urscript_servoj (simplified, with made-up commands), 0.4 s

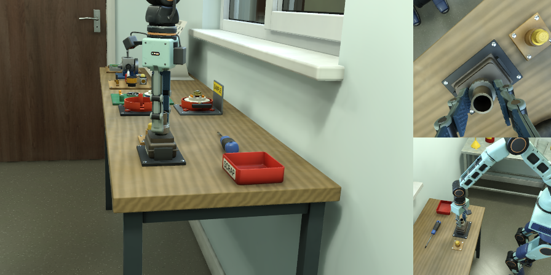R joints -23 43 6 96 -7 41 44, 493 248 886, 0 0 -100, 18 98 0, 39. Torso joints 396. Base. Camera 587 -805 1139, 1 96 -26, 100 0 4
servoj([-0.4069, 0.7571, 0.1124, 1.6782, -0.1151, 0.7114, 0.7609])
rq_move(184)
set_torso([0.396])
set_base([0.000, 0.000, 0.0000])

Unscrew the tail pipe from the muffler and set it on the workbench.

servoj([-0.2424, 0.7833, 0.3371, 1.6787, -0.3594, 0.7315, 0.0551])
rq_move(206)
